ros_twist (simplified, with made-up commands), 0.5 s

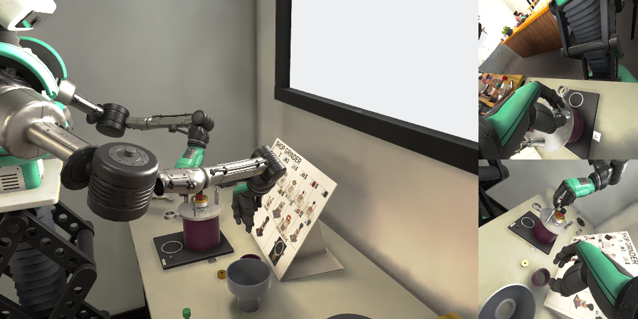R 483 -209 172, 0 0 -100, 1 100 0, 30, tips 15 24 124, 24 69 125, 6 69 125, -10 40 66, -22 39 59. L 395 49 170, 0 0 -100, 71 71 0, 14, tips 15 -31 125, 24 -60 126, 7 -60 125, -10 -43 56, -22 -42 51. Base. Camera 172 -972 651, 34 87 -35, 93 -37 -2

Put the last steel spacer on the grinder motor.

right_twist: {linear: {x: 0.000, y: 0.000, z: 0.000}, angular: {x: 0.00, y: 0.00, z: 0.00}}
right_gripper: {position: 0.029}
right_thumb: {thumb_x: 0.000, thumb_y: 0.000, thumb_z: 0.000}
right_index: {index_x: 0.000, index_y: 0.000, index_z: 0.000}
right_middle: {middle_x: 0.000, middle_y: 0.000, middle_z: 0.000}
right_ring: {ring_x: 0.000, ring_y: 0.000, ring_z: 0.000}
right_little: {little_x: 0.000, little_y: 0.000, little_z: 0.000}
left_twist: {linear: {x: 0.012, y: 0.032, z: 0.086}, angular: {x: -0.02, y: -0.01, z: 0.18}}
left_gripper: {position: 0.029}
left_thumb: {thumb_x: 0.000, thumb_y: 0.010, thumb_z: -0.002}
left_index: {index_x: 0.000, index_y: -0.015, index_z: -0.002}
left_middle: {middle_x: -0.002, middle_y: -0.015, middle_z: 0.000}
left_ring: {ring_x: 0.000, ring_y: 0.004, ring_z: 0.015}
left_little: {little_x: 0.000, little_y: 0.003, little_z: 0.009}
cmd_vel: {linear: {x: 0.000, y: 0.000}, angular: {z: 0.000}}
